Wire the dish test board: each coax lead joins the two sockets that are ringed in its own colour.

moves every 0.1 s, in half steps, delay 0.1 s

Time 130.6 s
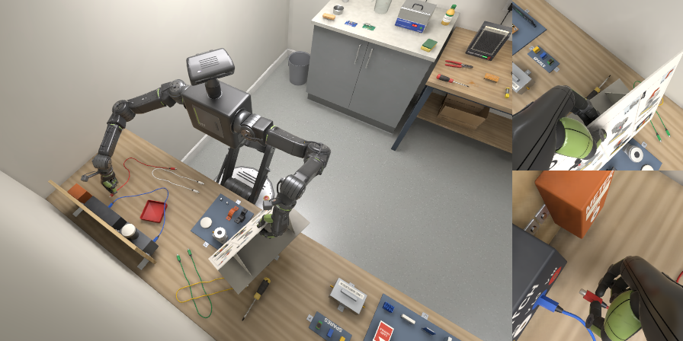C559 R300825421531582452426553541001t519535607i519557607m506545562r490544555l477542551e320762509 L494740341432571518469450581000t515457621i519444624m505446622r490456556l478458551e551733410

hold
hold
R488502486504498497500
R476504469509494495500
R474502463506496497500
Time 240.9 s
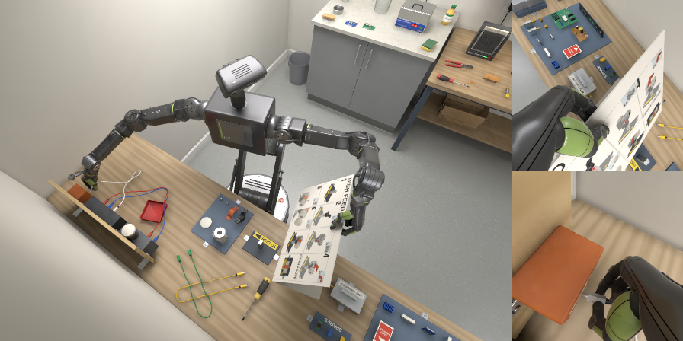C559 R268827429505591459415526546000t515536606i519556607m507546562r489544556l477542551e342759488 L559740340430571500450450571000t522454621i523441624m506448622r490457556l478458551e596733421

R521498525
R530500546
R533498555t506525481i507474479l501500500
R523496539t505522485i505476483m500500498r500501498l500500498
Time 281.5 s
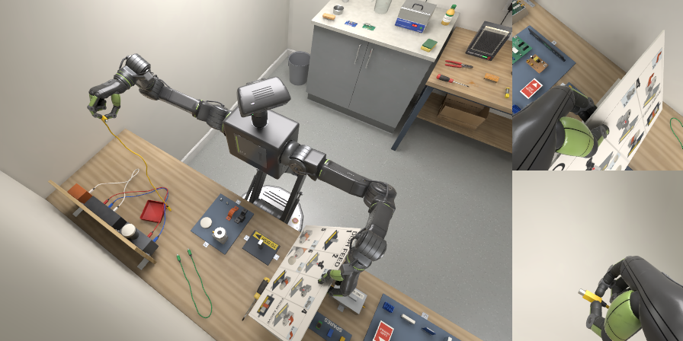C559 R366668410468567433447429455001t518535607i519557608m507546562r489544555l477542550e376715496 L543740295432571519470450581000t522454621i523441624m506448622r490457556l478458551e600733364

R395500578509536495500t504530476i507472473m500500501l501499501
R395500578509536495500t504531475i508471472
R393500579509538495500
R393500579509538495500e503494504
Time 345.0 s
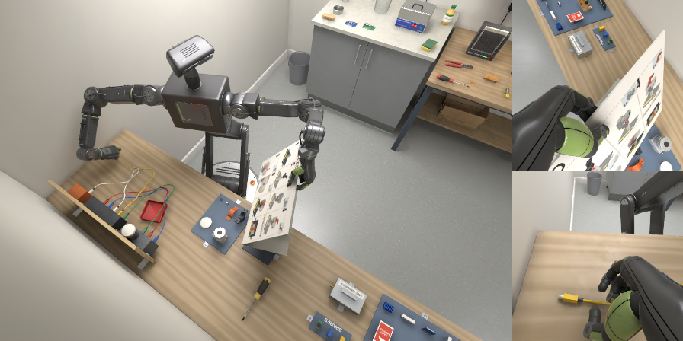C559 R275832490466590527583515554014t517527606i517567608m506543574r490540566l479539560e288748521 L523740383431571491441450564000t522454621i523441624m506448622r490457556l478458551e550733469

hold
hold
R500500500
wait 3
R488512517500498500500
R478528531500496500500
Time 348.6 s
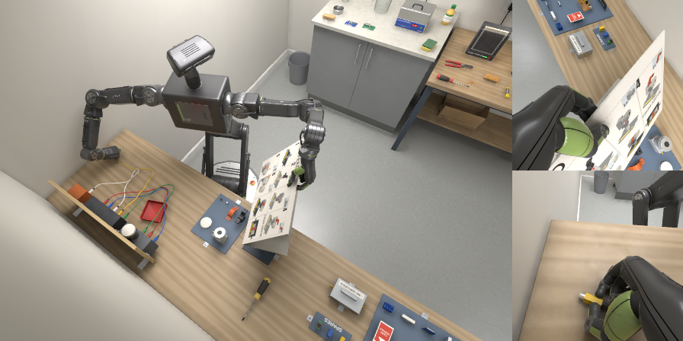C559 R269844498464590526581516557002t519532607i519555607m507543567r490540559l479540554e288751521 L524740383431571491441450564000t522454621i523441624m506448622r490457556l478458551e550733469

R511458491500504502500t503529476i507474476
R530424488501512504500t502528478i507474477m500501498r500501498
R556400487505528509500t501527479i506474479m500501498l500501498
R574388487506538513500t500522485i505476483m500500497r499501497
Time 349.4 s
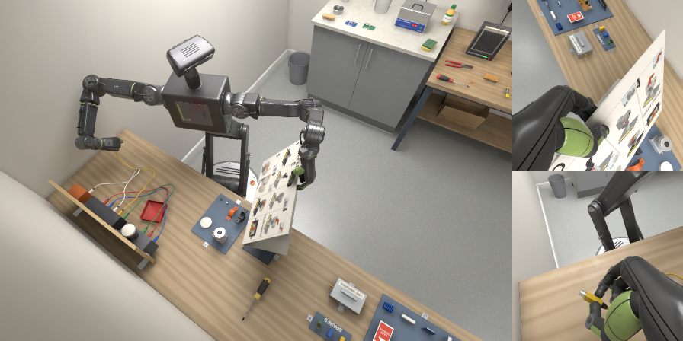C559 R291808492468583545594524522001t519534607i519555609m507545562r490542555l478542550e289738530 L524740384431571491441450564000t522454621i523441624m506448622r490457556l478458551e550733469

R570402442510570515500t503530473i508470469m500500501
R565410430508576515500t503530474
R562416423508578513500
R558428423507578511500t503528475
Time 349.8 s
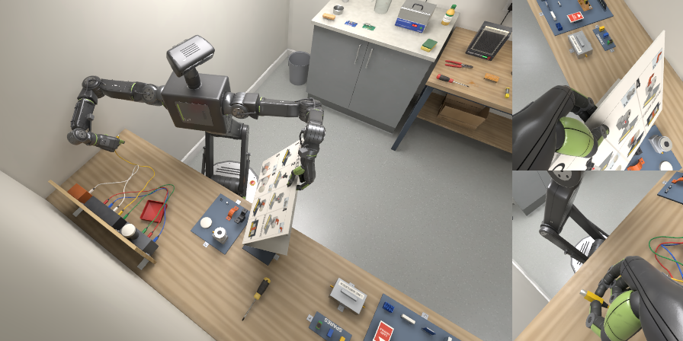C559 R306787480488578562591534475000t519536606i519556609m507545562r490543555l478542551e289738528 L524740383431571491441450564000t522454621i523441624m506448622r490457556l478458551e550733469

R552440422506578513500
R550456424504580513500
R545472427502580512500t503527477
R542484427502580512500
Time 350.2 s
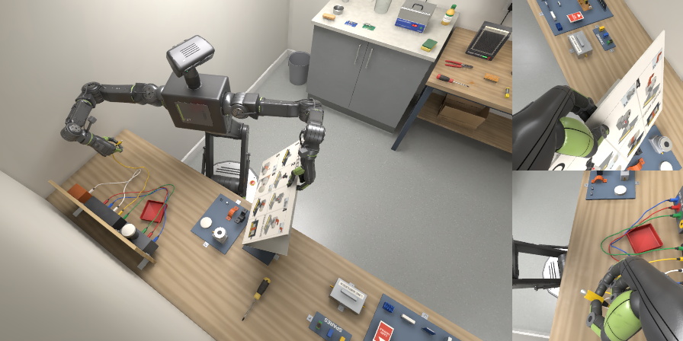C559 R320775461523576561553543427000t519536606i519557609m507545563r490543555l478542551e287742522 L524740383431571491441450564000t522454621i523441624m506448622r490457556l478458551e550733469

R540492426504580515500
R539494428504580515500e497504477
R539494428504580515500t502527478i508467468e496504471
R539498428506580513500e500510456
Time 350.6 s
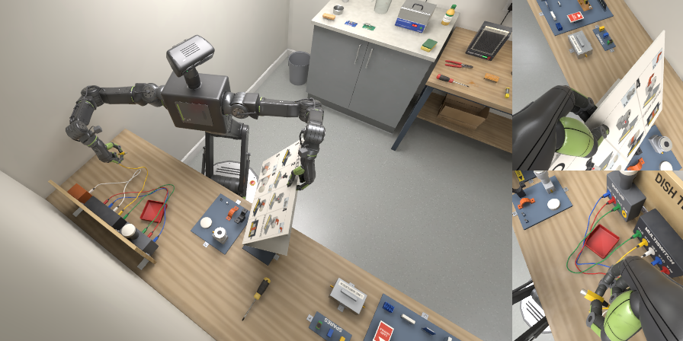C559 R329773446545577546507548412000t519536606i519557609m507545563r490543555l478542551e287744518 L524740383431571491441450564000t522454621i523441624m506448622r490457556l478458551e550733469

R541502429509580511500e499516445
R541508431509580509500
R539518432507580507500
R538530436507580507500
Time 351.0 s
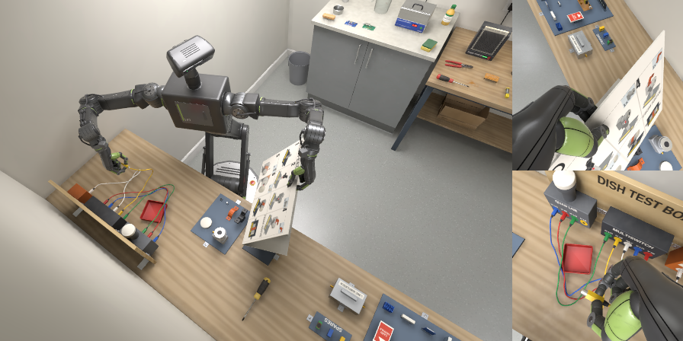C559 R338775429559578520456552427000t518537606i519558609m507545563r490543555l478542551e287747506 L524740383431571491441450564000t522454621i523441624m506448622r490457556l478458551e550733469

R540540439507582507500
R540546441507582505500
R540550441505580505500t503526480i509466467
R538556440506580503500
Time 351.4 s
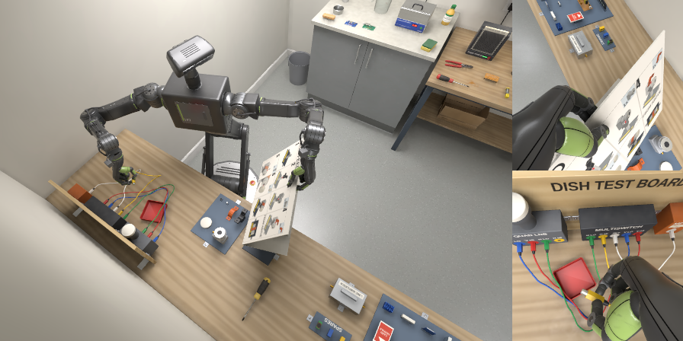C559 R348784414559580489422554468000t518537605i519558609m507545563r490543555l478542551e292752488 L524740383431571491441450564000t522454621i523441624m506448622r490457556l478458551e550733469

R538560438506582503500
R532572438506580501500
R522592438504576501500
R509606443502566500500t503525481i509466466e559550451
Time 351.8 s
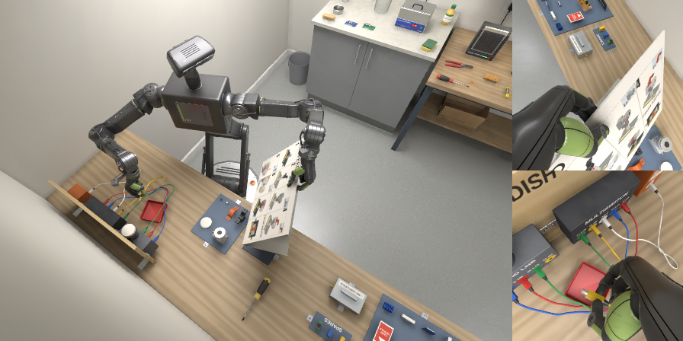C559 R355799399544582463418553520000t518537605i518558609m507545563r490543555l478542551e303760468 L524740383431571491441450564000t522454621i523441624m506448622r490457556l478458551e550733469

R497608447502552498500e550548468
R487596458500534498500
R483582472498516500500
R486554484498506500500
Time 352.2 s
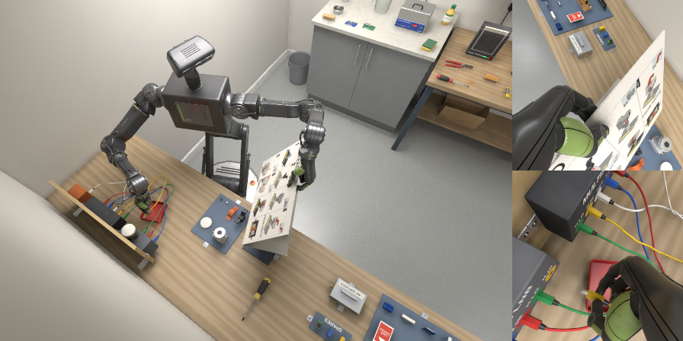C559 R354822388530582452429553547000t518537605i518558609m507545563r490543555l478542551e314771460 L524740383431571491441450564000t522454621i523441624m506448622r490457556l478458551e550733469

R491522495
Rt503525483i509466465
hold
hold
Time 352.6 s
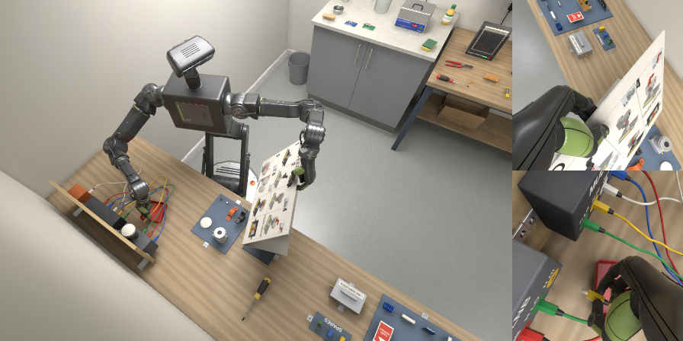C559 R353827386529582451430553548000t518538605i518559609m507545563r490543555l478542551e316774460 L524740383431571491441450564000t522454621i523441624m506448622r490457556l478458551e550733469

hold
hold
hold
hold
R488494486i509466464
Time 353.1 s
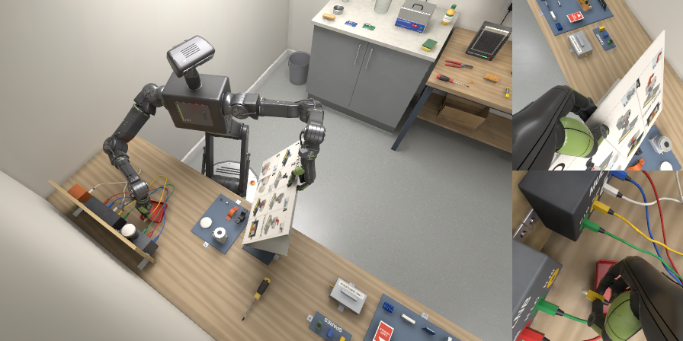C559 R353827386529582451430553548000t518538605i518559609m507545563r490543555l478542551e316774461 L524740383431571491441450564000t522454621i523441624m506448622r490457556l478458551e550733469

R476492469502498498500
R473492462
R474496464
R481496475
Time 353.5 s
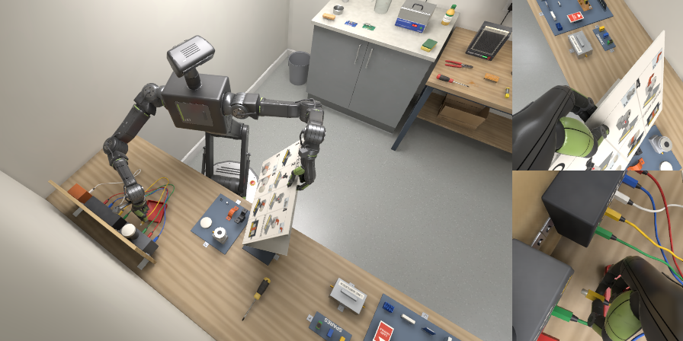C559 R349826381530583452430553548000t518538605i518559609m507545563r490543555l478542551e317772458 L524740383431571491441450564000t522454621i523441624m506448622r490457556l478458551e550733469

R489496489
R493496493
R493496493
R493496493t503524483i509466463
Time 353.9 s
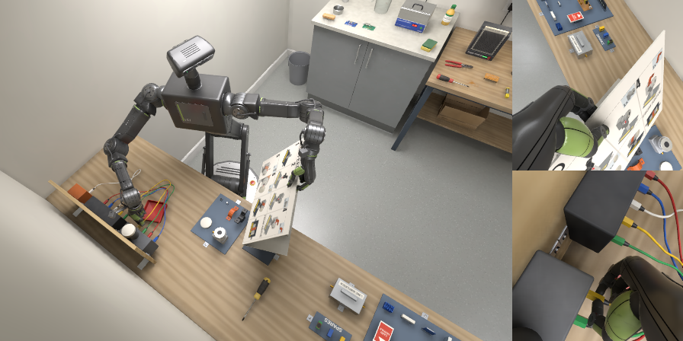C559 R346826376530583453430553548000t517538605i518559609m507545563r490543555l478542551e319771456 L524740383431571491441450564000t522454621i523441624m506448622r490457556l478458551e550734469

R493496493
R493496493
hold
R493494495t503523485
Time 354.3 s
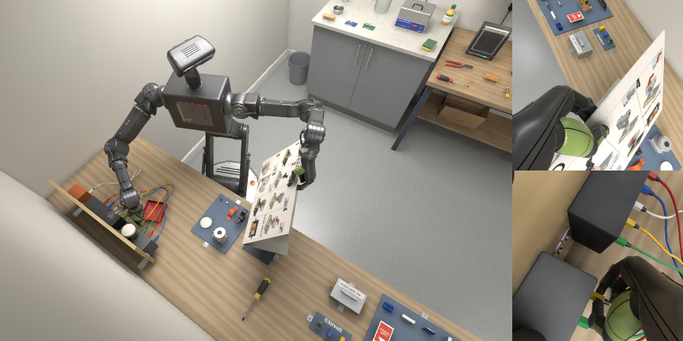C559 R346826376530583453430553548000t517538605i518560608m507545563r490543555l478542551e320771456 L524740384430571491441450564000t522454621i523441624m506448622r490457556l478458551e550733469

hold
hold
hold
hold
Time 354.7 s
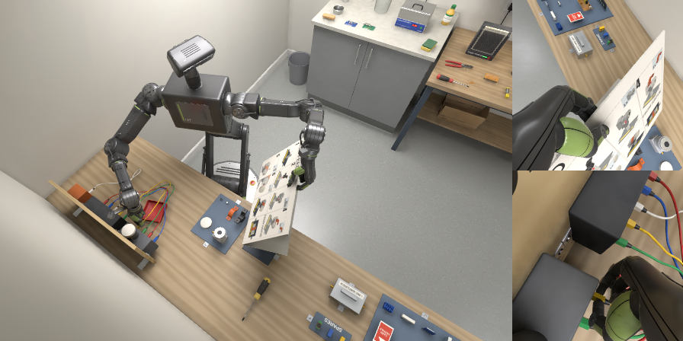C559 R346826376530583453430553548000t516538605i518560608m507545563r490543555l478542551e320771456 L524740383431571491441450564000t522454621i523441624m506448622r490457556l478458551e550733469

R495496495
R493496493
R491494491
R489494489
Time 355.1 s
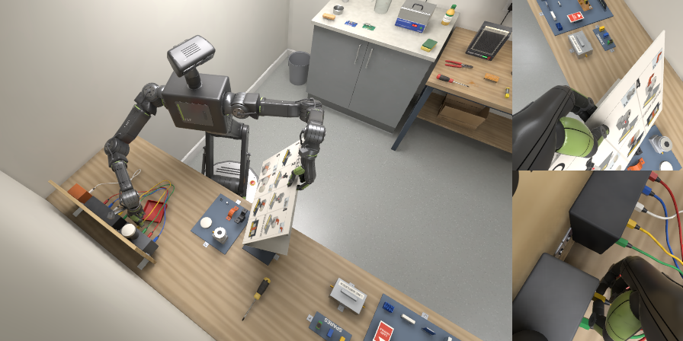C559 R346826375530583453430553548000t516538605i518560608m507545563r490543555l478542551e320771456 L524740384430571491441450564000t522454621i523441624m506448622r490457556l478458551e550733469

R490494487
R490494487
hold
hold
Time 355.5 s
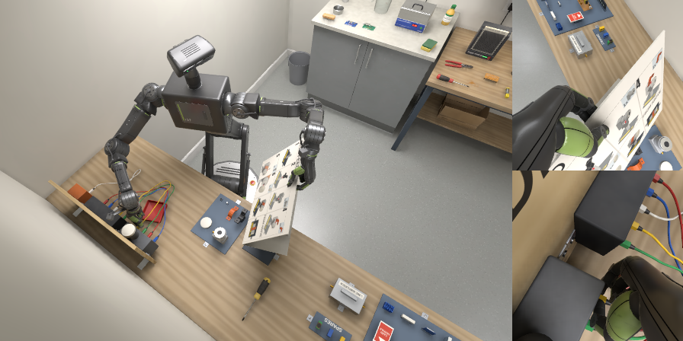C559 R345826374530583453430553548000t515539605i518560608m507545563r490543555l478542551e320771455 L524740383431571491441450564000t522454621i523441624m506448622r490457556l478458551e550733469

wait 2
R491492491t506522486i510465463
hold
Rt505517490i508470474
R493494495t502506497i503487493
R496494498t500499500i500501500
Rt500497500i499504500
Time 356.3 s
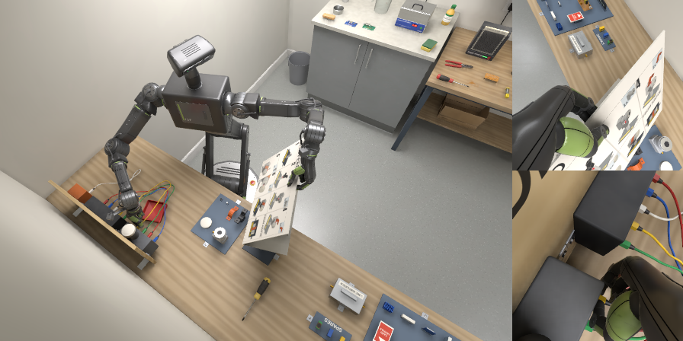C559 R345826374530583453430553548000t515538605i519559608m507545563r490543555l478542551e320771455 L524740384431571491441450564000t522454621i523441624m506448622r490457556l478458551e550733469

Rt500495501i498506500
Rt501490502i499508499m500499505r500498504l500498503
R501494508t502492502i499506499m500499506l501497505
R497482522t502495500i500502499m500500506r500498507l501498506
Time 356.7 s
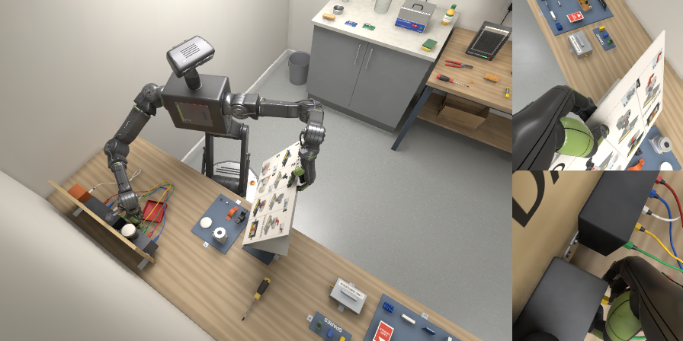C559 R345825373530582452430553548010t515530607i517567608m507544565r490542558l478541552e320771455 L524740383431571491441450563000t522454621i523441624m506448622r490457556l478458551e550733469

R497472536i500499500m500500506r500500504e474488517
R508470551m500500505r500500502l500500504
R518472563m500499504r500500502l500500502
R523478561
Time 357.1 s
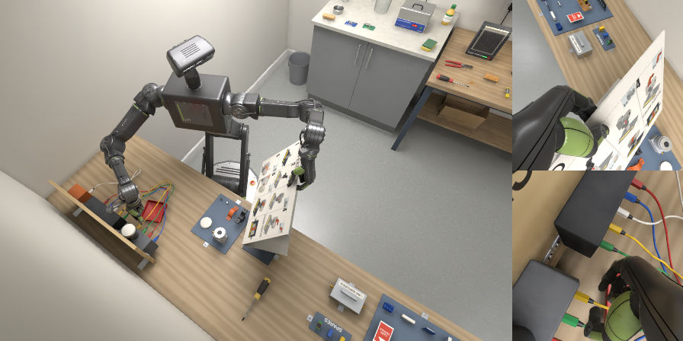C559 R346820382530582452430553547013t517527606i517568608m507544573r490541563l478539558e315769459 L524740383431571491441450564000t522454621i523441624m506448622r490457556l478458551e550733469

R518482549r500500502l501500501
R509490527r500500502
hold
R498498502r500499501
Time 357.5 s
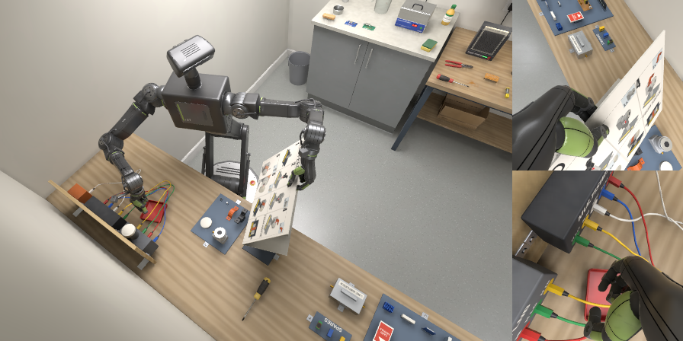C559 R349817390530582452430553548013t517527606i517567608m507543574r490541565l479539559e311770463 L524740383430571491441450564000t522454621i523441624m506448622r490457556l478458551e550733469

hold
hold
Rt500499500
R500496502e510518499
Re514528502
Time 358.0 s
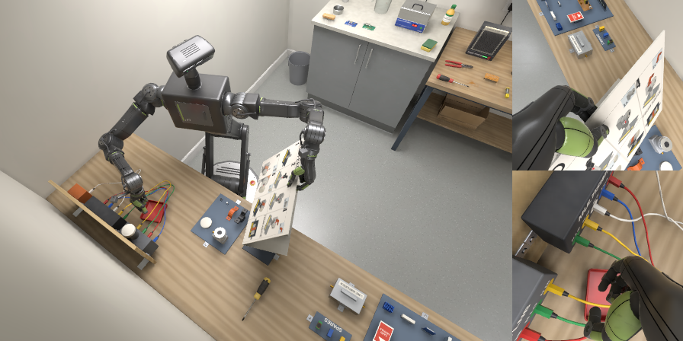C559 R349817390530582452430553548013t517527606i517567608m507543574r490540566l479539559e311770463 L524740383431571491441450564000t522454621i523441624m506448622r490457556l478458551e550733469

R509482511500498502500 L493494507500504500500
R519454523499494506500 L486494512500508500500
R526442501500478518500e512466467 L482492518498514498500
R525446463499458536500 L477490521498518498500
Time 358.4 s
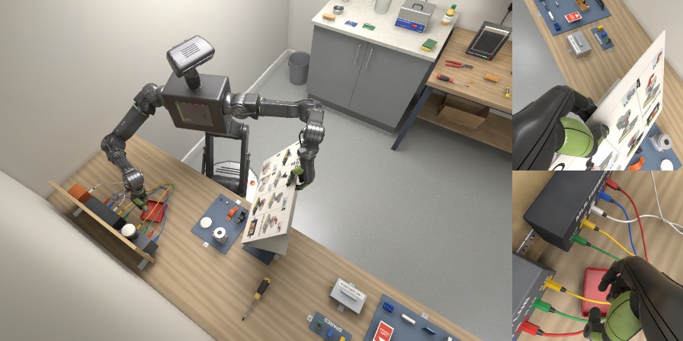C559 R352812392530583453428552546014t517527606i517567608m507543574r490540566l479539559e313772463 L522740384431572493442451565000t522454621i523441624m506448622r490457556l478458551e550734469

R528452437496448548500 L473490523498520498500
R535458432490444551500 L473490523499522496500
R542462441483446552500 L473490525499522496500
R549462450477448552500e539462463 L470488527498522498500
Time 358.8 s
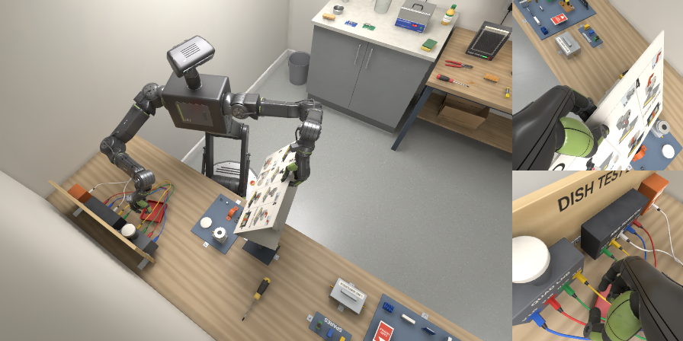C559 R358803381517589458404525515014t517527606i517567608m507543574r490540566l479539559e321763451 L518739389433574502451453574000t522454621i522441624m506448622r490457556l478458551e550734469

R559462461471450551500e536464468 L470488527498522498500
R570462471467450550500 L470488527498522498500
R582460486465452550500 L471488525498520498500
R593458500465456552500 L471490525498520498500
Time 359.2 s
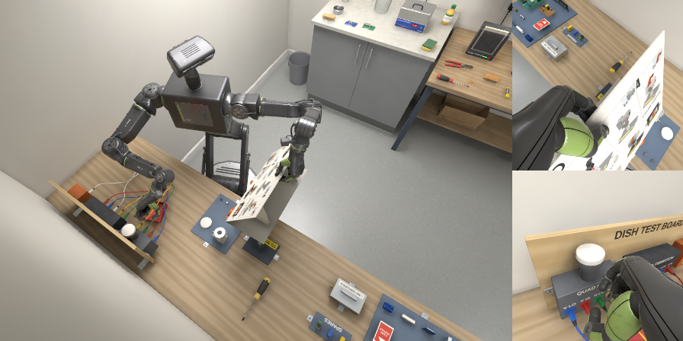C559 R370794371501583445404485476014t517527606i517567608m507543574r490540566l479539559e329756444 L512737394436576512462456582000t522454621i522441624m506448622r490457556l478458551e550734470

R604458519463460552500 L473490523497520496500
R612458536463466552500 L473490523496520498500
R588466537471476539500 L480492518498514500500
R553478529483488522500 L488494513500508500500
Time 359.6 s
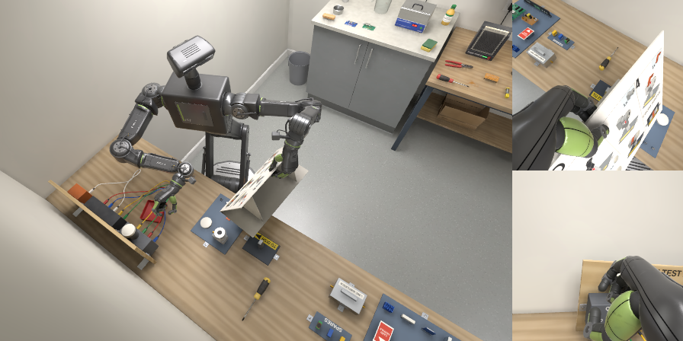C559 R392785373491564424429442460014t517527606i517567608m507543574r490540566l479539559e342752438 L506736398441578519474459587000t522454621i522441624m506448622r490457556l478458551e550733470

R530486520490494513500 L493494507500504500500
R536490521493492509500e518548504 L493494505500504500500
R532490520493494511500e505614525 L493496505
R520490521493500511500e509598523 L493496507500502500500
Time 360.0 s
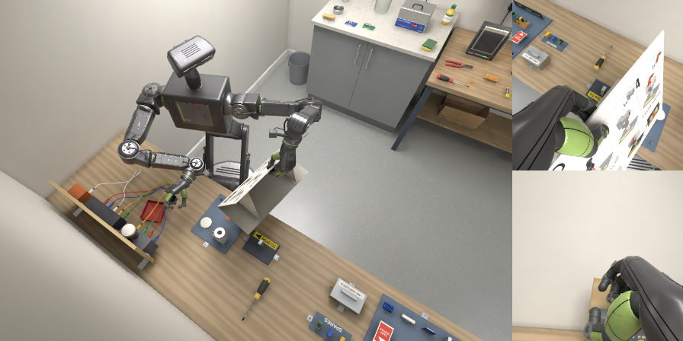C559 R403781378489555417441430461014t517527606i517567608m507543574r490540566l479539559e349755436 L505736400442579521478459589000t522454621i522441624m506448622r490457556l478458551e550732470

R516490520493500511500e517544510 L495496507500502500500
R531488524490496513500e525534507 L495494507500504500500
R559480546485494524500e548568520
R580472567480494532500e567580529
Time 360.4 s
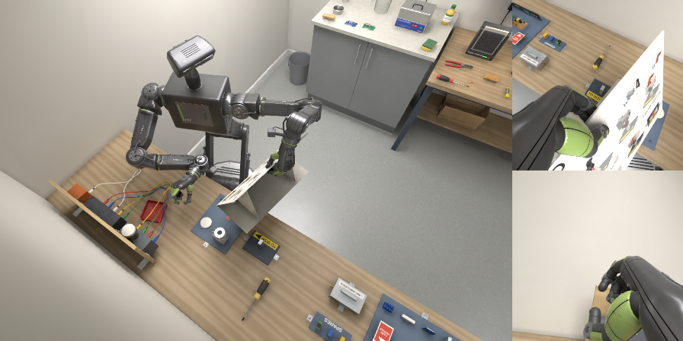C559 R409779382486549414449422464014t517527606i517567608m507543574r490540566l479539559e352770440 L504736401443579523480460589000t522454621i522441624m506448622r490457556l478458551e550732470

R578472566480496530500e567560525
R558478552483498522500e552538519
R529488528490498513500e529520512
R507494511
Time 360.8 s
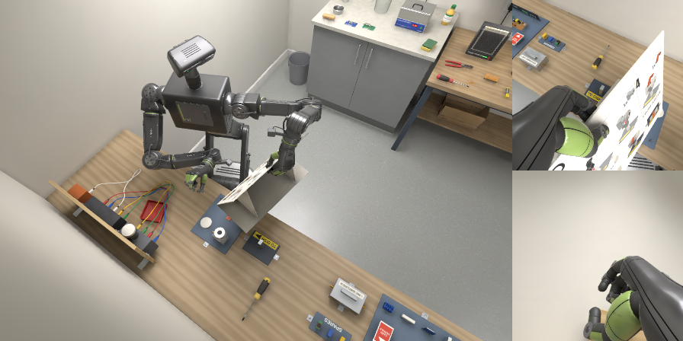C559 R424773394479534408467409474014t517527606i517567608m507543574r490540566l479539559e365783445 L504736401443579523480460589000t522454621i522441624m506448622r490457556l478458551e550732470

hold
hold
hold
B500500496
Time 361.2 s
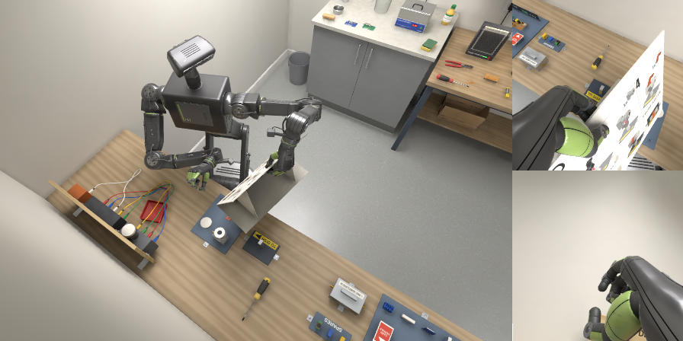C559 R425772395479532408469408475014t517527606i517567608m507543574r490540566l479539559e365783445 L503736401443579523480460589000t522454621i522441624m506448622r490457556l478458551e550732470

B499499490
B497497482
B496495475
B495493468
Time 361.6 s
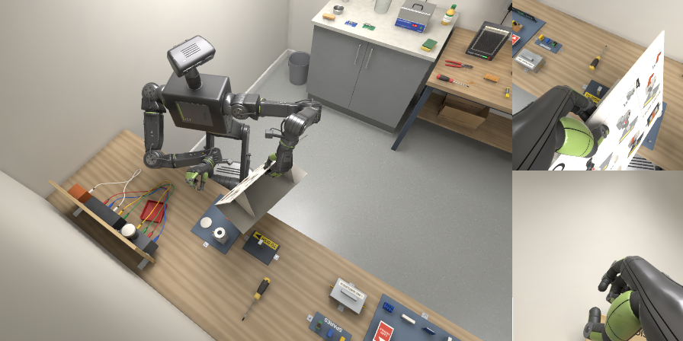C559 R422773395476532408469408476014t517527606i517567608m507543574r490540566l479539559e363783447 L501736399443579524482460590000t522454621i522441624m506448622r490457556l478458551e548732467

B495492461
B494492455
B492491449
B491489443
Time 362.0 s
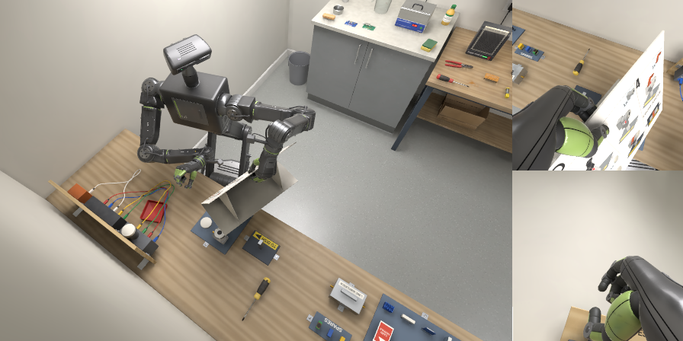C559 R405772399466532412466408480014t517527606i517567608m507543574r490540566l479539559e354783457 L484735394447579531493460591000t522454621i522441624m506448622r490457556l478458551e540732456

B491488437
B490488432
B489487428
B489486425
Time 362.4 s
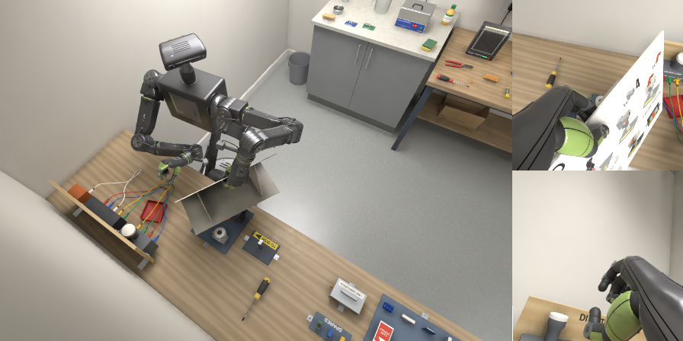C559 R382772409450532419463408486014t517527606i517567608m507543574r490540566l479539559e341783476 L458736390453579540510460591000t522454621i522441624m506448622r490457556l478458551e524732440

B488486422
B488486420
B488485418
B487485417
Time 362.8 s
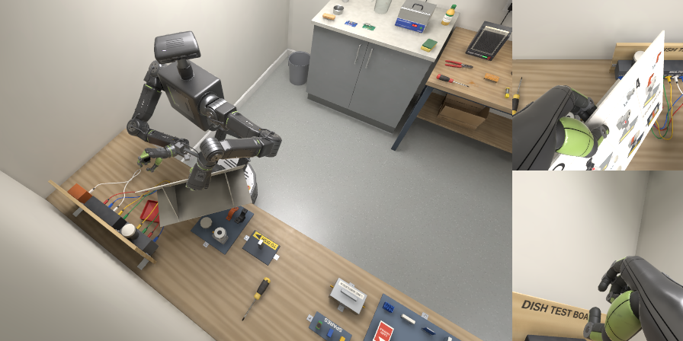C559 R354773428433532433461408495014t517527606i517567608m507543574r490540566l479539559e331783502 L424736391464579550531460586000t522454621i522441624m506448622r490457556l478458551e500732425

B487485415
B487485416
B487484416
B488485418
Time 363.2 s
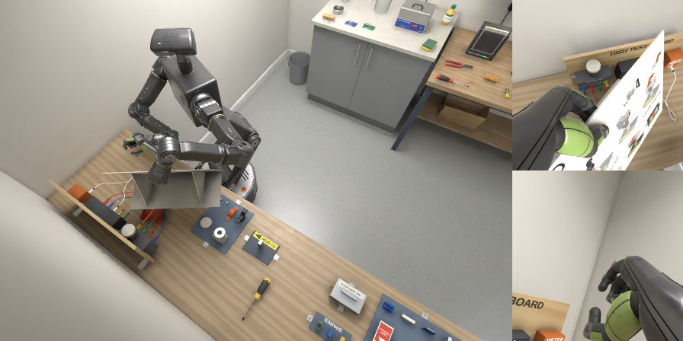C559 R331773455418532452461408505014t517527606i517567608m507543574r490540566l479539559e327783533 L389736401478579557551460576000t522454621i522441624m506448622r490457556l478458551e471732415

B488486420
B488486423
B489486425
B490487430
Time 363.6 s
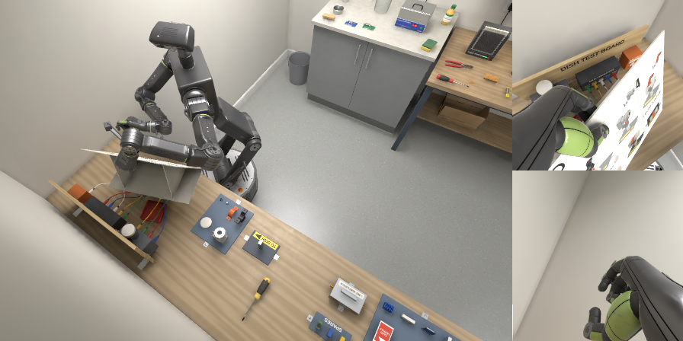C559 R315773485409532473463408515014t517527606i517567608m507543574r490540566l479539559e330783562 L359736419492579561568460561000t522454621i522441624m506448622r490457556l478458551e442732413

B490488434
B491489439
B492490444
B493491450
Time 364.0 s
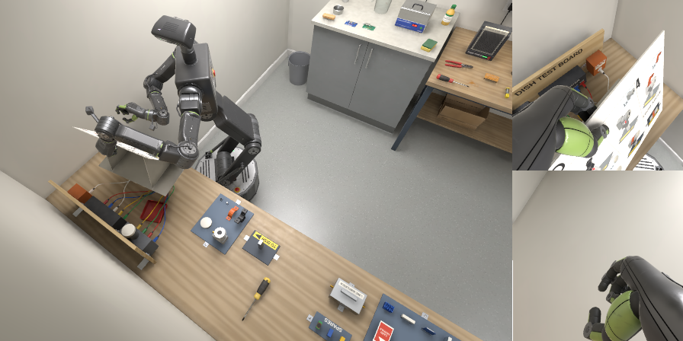C559 R308773512406532492467408522014t517527606i517567608m507543574r490540566l479539559e338783584 L338736439504579561579460546000t522454621i522441624m506448622r490457556l478458551e418732416

B493492457
B494493463
B496494470
B497495477
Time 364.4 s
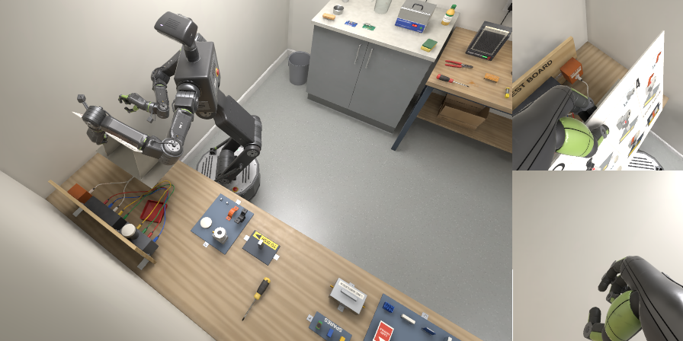C559 R307773531405532505470408526014t517527606i517567608m507543574r490540566l479539559e346783598 L326736455513579560584460535000t522454621i522441624m506448622r490457556l478458551e402732421

B498497484
B499499492
hold
hold
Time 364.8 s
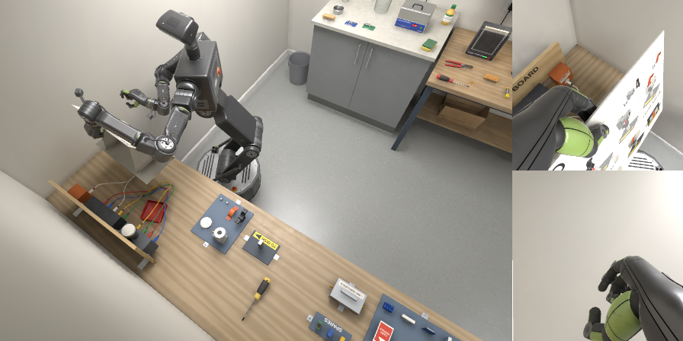C559 R307773539406532510471408528014t517527606i517567608m507543574r490540566l479539559e349783604 L322736462516579559586460531000t522454621i522441624m506448622r490457556l478458551e396732424

hold
hold
hold
L481516504500498500500
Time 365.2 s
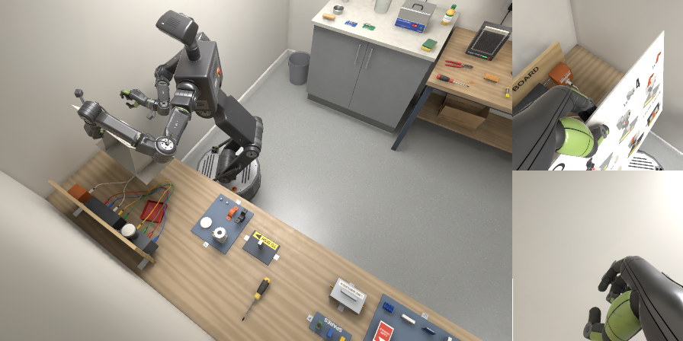C559 R307773538406532510471408527014t517527606i517567608m507543574r490540566l479539559e349783604 L322736461516579559586460531000t522454621i522441624m506448622r490457556l478458551e397732424

L457538505
R502498500 L441552505500496500500
L435558504
L433560504500494502500
